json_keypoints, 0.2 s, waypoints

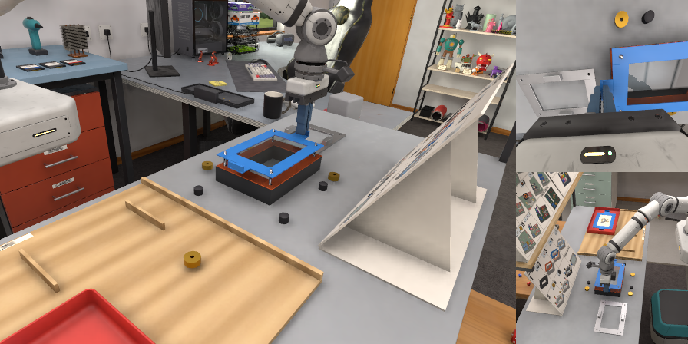R 583 484 75, 0 0 -100, -10 -100 0, 4. Base. Camera 881 -238 369, -44 77 -47, 85 52 6
{"arm": {"points": [583.1, 483.9, 195.5, 584.0, 496.0, 75.5, 581.7, 472.4, 75.5]}, "base": [0.0, 0.0, 0.000]}

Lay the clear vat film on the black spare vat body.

{"arm": {"points": [582.4, 484.5, 173.1, 583.9, 494.3, 53.1, 582.0, 474.4, 53.1]}, "base": [0.1, 0.0, 0.000]}
